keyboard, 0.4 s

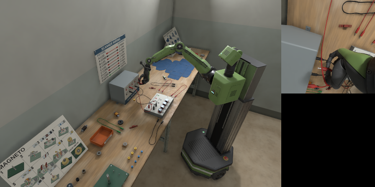R -23 912 1342, -63 33 -71, 37 93 10, 0, tips 16 34 107, 23 54 109, 7 45 62, -10 44 55. Base. Camera 1059, -1 61 79, 100 1 0

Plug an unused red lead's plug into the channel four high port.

> a7 f1 w4 i2 l2
